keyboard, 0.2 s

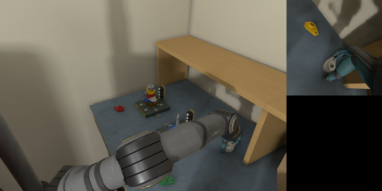R 299 573 504, 1 100 1, 82 -2 57, 59, tips 12 1 104, 20 73 106, 5 72 105. Base. Camera 584, -2 55 83, 100 4 0

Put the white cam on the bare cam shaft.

> x18 thumb 0 3 0 index 0 -1 0 middle 0 -2 0
